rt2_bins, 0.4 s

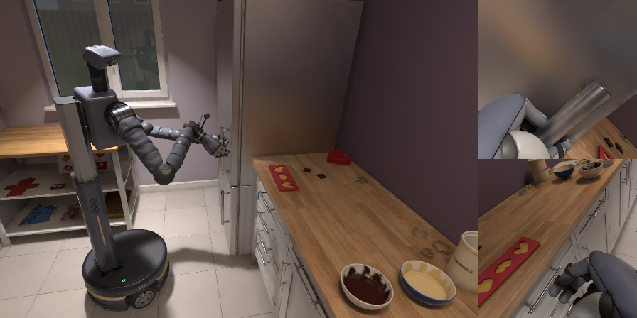R 498 -448 145, 76 -11 -64, -21 -97 -9, 64, tips 16 -12 123, 21 68 125, 4 68 125, -12 50 119, -25 51 105. L 656 -247 82, 23 -96 -14, -97 -23 0, 0, tips 15 -48 121, 22 -49 125, 5 -44 122, -11 -41 119, -27 -53 109. Base. Camera -293 -1495 764, 58 68 -45, 77 -64 2

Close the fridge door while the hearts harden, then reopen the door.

0 128 128 128 128 128 128 84 128 128 128 128 128 128 128 128 128 128 128 128 128 128 128 128 128 128 128 128 128 255 128 128 128 128 128 128 128 128 128 128 128 128 128 128 128 128 128 128
